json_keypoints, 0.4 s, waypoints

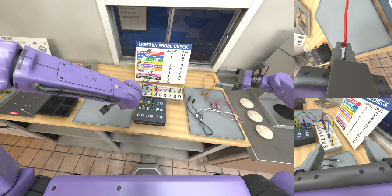R 565 -413 224, 52 81 -28, 85 -46 25, 94. L 442 144 188, 50 42 -76, -66 -39 -65, 12. Base. Head 0 52. Camera 125 0 594, 62 0 -78, 0 -100 0
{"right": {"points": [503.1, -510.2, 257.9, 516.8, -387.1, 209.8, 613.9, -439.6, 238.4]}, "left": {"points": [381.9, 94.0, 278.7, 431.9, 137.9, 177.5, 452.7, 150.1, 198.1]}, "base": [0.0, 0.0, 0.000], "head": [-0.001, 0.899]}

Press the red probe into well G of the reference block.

{"right": {"points": [503.2, -510.1, 257.8, 517.1, -387.0, 209.7, 614.1, -439.6, 238.3]}, "left": {"points": [334.9, 56.1, 294.6, 398.9, 64.0, 192.9, 407.1, 80.2, 201.2]}, "head": [-0.001, 0.897]}
